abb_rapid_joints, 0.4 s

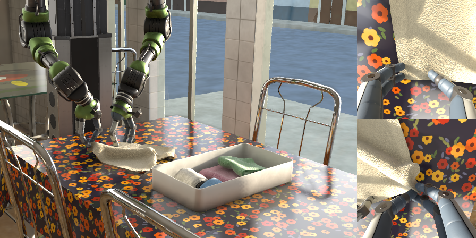R joints 3 -20 96 39 -86 74, 304 -160 840, 0 0 -100, 13 -99 0, 0, tips 0 -7 144, 12 6 146, -12 -4 144. L joints -50 -22 90 23 -31 146, 237 4 798, 1 0 -100, 37 -93 0, 46, tips 0 32 145, 12 -31 147, -12 -31 147. Torso joints 804. Base. Camera 1882 -880 1391, -79 55 -26, 57 82 2
T_ROB_R: MoveAbsJ [2.5,-19.6,95.9,39.5,-85.9,73.5], vmax, fine, tool0;
T_ROB_R: g_MoveTo 0.0;
T_ROB_R: Set_thumb [0.0,-7.1,143.7];
T_ROB_R: Set_index [11.5,6.1,146.4];
T_ROB_R: Set_middle [-11.5,-3.6,144.1];
T_ROB_L: MoveAbsJ [-49.6,-21.8,89.9,22.6,-31.4,145.9], vmax, fine, tool0;
T_ROB_L: g_MoveTo 45.9;
T_ROB_L: Set_thumb [0.0,31.9,145.3];
T_ROB_L: Set_index [11.5,-31.1,146.6];
T_ROB_L: Set_middle [-11.5,-31.0,146.5];
Set_torso [804.4];
Set_base [0.0,0.0,0.0];

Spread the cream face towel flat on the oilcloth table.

T_ROB_R: MoveAbsJ [2.5,-19.6,95.9,39.5,-86.0,73.5], vmax, fine, tool0;
T_ROB_R: Set_thumb [0.0,16.1,130.0];
T_ROB_R: Set_index [11.5,-15.1,135.1];
T_ROB_R: Set_middle [-11.5,-17.8,134.7];
T_ROB_L: MoveAbsJ [-49.8,-21.2,89.1,22.4,-31.2,146.2], vmax, fine, tool0;
T_ROB_L: g_MoveTo 36.1;
T_ROB_L: Set_thumb [0.0,26.8,145.2];
T_ROB_L: Set_index [11.5,-26.3,146.5];
T_ROB_L: Set_middle [-11.5,-26.2,146.5];
Set_base [0.1,0.0,0.0];
